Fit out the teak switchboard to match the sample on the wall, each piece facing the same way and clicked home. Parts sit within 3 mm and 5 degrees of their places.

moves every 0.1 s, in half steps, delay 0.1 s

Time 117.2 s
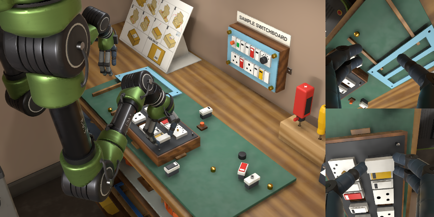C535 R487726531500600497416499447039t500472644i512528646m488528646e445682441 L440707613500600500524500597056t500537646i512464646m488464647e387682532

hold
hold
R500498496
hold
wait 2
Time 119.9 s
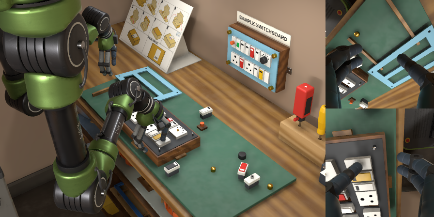C535 R479727525502600501415502447055t500463645i512536646m488536646e442682432 L440707612500600500524500597056t500537646i512464646m488464647e387682532

R498516496
hold
hold
R498490496
R498464496t500499502
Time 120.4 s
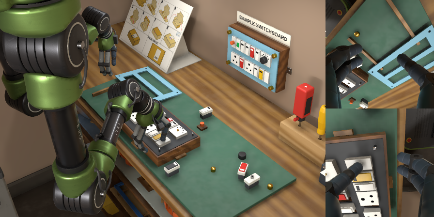C535 R480727525502600502415503447055t500463645i512536646m488536646e442682432 L440707612500600500524500597056t500537646i512464646m488464647e387682532

R499440497
R501426498
R498444496t500500499
hold
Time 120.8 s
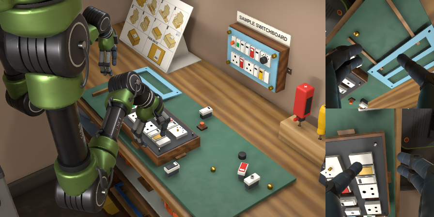C535 R480720525500600500415501447056t500462646i512536646m488536646e442682434 L440707613500600500524500597056t500537646i512464646m488464647e387682532

hold
hold
hold
B500501500
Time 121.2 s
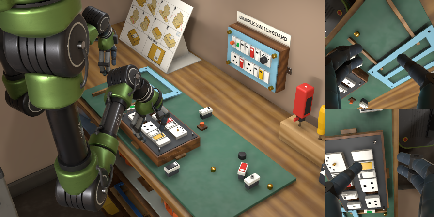C535 R479716525500600500415500447056t500463645i512536646m488536646e443682435 L440707613500600500524500597056t500537646i512464646m488464647e387682532

B500506500
B500517500
B501529500
B501540501
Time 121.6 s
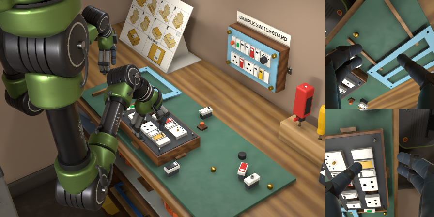C535 R478716526500600500415500447056t500462645i512536646m488536646e441682437 L439706614500600500524500597056t500537646i512464646m488464647e385682534

B501549501
B501556501
B501560500
B501561500
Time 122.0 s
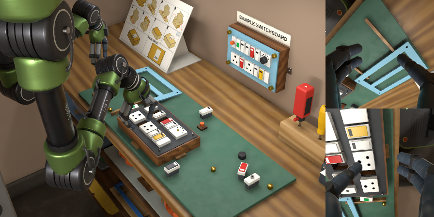C535 R467717544500600500416500446056t500462645i512536646m488536646e431682454 L428707632500600500524500597056t500537646i512464646m488464647e375682551

B501560500
B501557501
B501550501
B501542501
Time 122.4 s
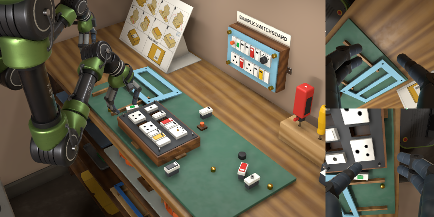C535 R454716566500600500416500446056t500462645i512536646m488536646e418682475 L414707653500600500523500597056t500537646i512464646m488464647e361682572

B501531500
B500520500
hold
hold
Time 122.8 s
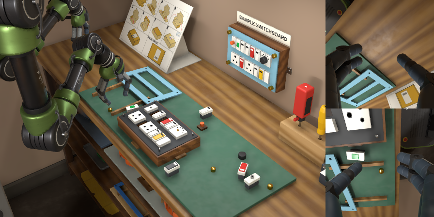C535 R446717578500600500416500446056t500462645i512536646m488536646e410682487 L406707666500600499523501597056t500537646i512464646m488464647e354682584

hold
hold
hold
hold
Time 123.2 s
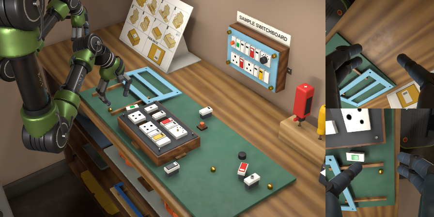C535 R447717577500600500416500446056t500462645i512536646m488536646e410682487 L407706664500600500523500597056t500537646i512464646m488464647e354682584

hold
hold
hold
R501498494500502500500t500501500i500499500m500499500
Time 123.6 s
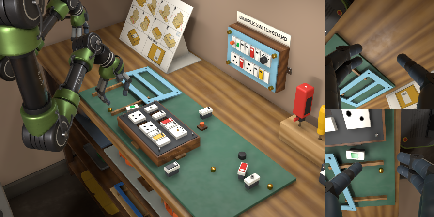C535 R446717578500600500416500446056t500462645i512536646m488536646e410682487 L406707665500600500523500597056t500537646i512464646m488464647e354682584

R512498488500508500500t500502500i500498500m500498500
R528500477500520500500t500507499i500495499m500495499
R561500453500544500500t500503500i500498500m500498500
R592500429500566500500t500499500i500501500m500501500
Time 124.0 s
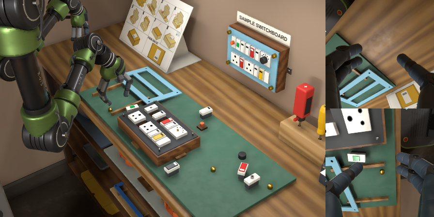C535 R448716576500600500414500450052t500465645i512534646m488534646e410682487 L407707665500600500523500597056t500537646i512464646m488464647e354682584

R615498410500582500500t500497501
R624500402500590500500
R630500401501594498500
R631500399499596497500
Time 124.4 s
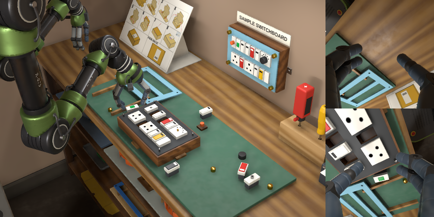C535 R467717562499600501400499495053t500464646i512534646m488534646e411682488 L407707665500600500523500597056t500537646i512464646m488464647e354682584

R633498400499596497500
R631498399498594499500
R633498400498594499500
R633498400498594499500
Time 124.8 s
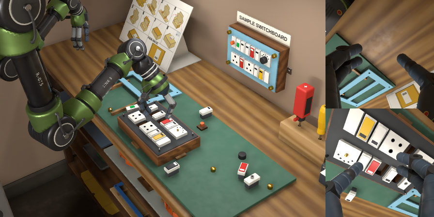C535 R489717546499600501412499547053t500464646i512534646m488535646e417681493 L407707665500600500523500597056t500537646i512464646m488464647e354682584

R633498400498594499500
R634498401499596497500
R636498402499596497500
R637498400500596496500
